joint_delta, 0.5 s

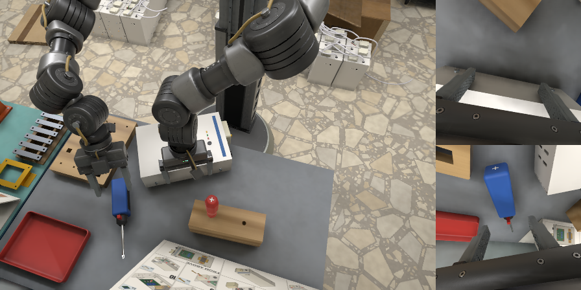R joints 59 11 -57 58 -59 -37 71, 694 -69 104, 39 26 -88, -60 80 -3, 66. L joints 87 -1 -128 72 -55 2 22, 568 81 59, 8 6 -99, 58 -81 0, 109. Torso joints 882. Base. Camera 847 284 794, -47 -19 -86, -38 92 0

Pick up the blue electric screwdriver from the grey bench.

R479480483422578531444500 L500500500501500500500500 B500500500
